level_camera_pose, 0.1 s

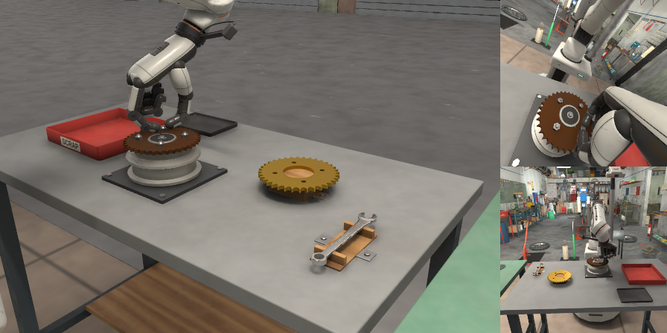R -186 329 966, 0 100 0, -89 0 -45, 0, tips 25 51 155, 26 81 157, 9 61 105, -14 57 94, -30 55 84. Base. Camera 409, -1 39 92, 100 1 0
R454582491500600500411500455000t500500500i500500500m500500500r500500500l500500500 B500500500

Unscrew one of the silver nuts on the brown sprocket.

R453582491500600499414500449000t500500499i500499499l500501499
